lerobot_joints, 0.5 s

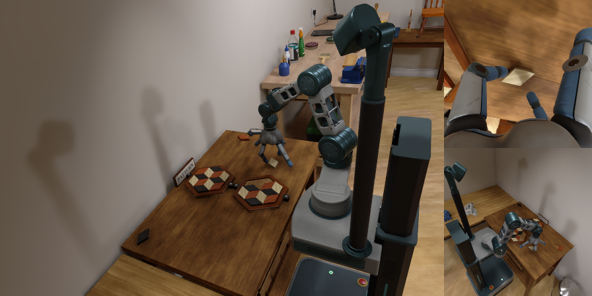R joints 85 -68 15 119 0 46 101, 390 -268 50, 0 0 -100, -48 -88 0, 62, tips 0 -41 158, 124 0 138, 0 40 158, -124 0 138. Torso joints 550. Base. Camera -120 911 968, 47 -70 -54, -87 -47 -16
{"j1.pos": 85.5, "j2.pos": -67.8, "j3.pos": 15.0, "j4.pos": 119.3, "j5.pos": 0.2, "j6.pos": 45.7, "j7.pos": 100.6, "grip.pos": 39, "thumb_x.pos": 0.0, "thumb_y.pos": -40.7, "thumb_z.pos": 157.8, "index_x.pos": 123.7, "index_y.pos": 0.0, "index_z.pos": 138.4, "middle_x.pos": 0.0, "middle_y.pos": 40.2, "middle_z.pos": 157.7, "ring_x.pos": -123.7, "ring_y.pos": 0.0, "ring_z.pos": 138.5, "t1.pos": 550.0, "forward.pos": 0.0, "left.pos": 0.0, "turn_left.pos": 0.0}

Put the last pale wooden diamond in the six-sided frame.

{"j1.pos": 85.1, "j2.pos": -67.6, "j3.pos": 17.8, "j4.pos": 120.4, "j5.pos": 0.2, "j6.pos": 41.6, "j7.pos": 100.7, "grip.pos": 29, "thumb_x.pos": 0.0, "thumb_y.pos": -32.0, "thumb_z.pos": 157.8, "index_x.pos": 123.6, "index_y.pos": 0.0, "index_z.pos": 139.1, "middle_x.pos": 0.0, "middle_y.pos": 31.9, "middle_z.pos": 157.7, "ring_x.pos": -123.5, "ring_y.pos": 0.0, "ring_z.pos": 139.1, "t1.pos": 550.0, "forward.pos": 0.1, "left.pos": 0.0, "turn_left.pos": 0.0}
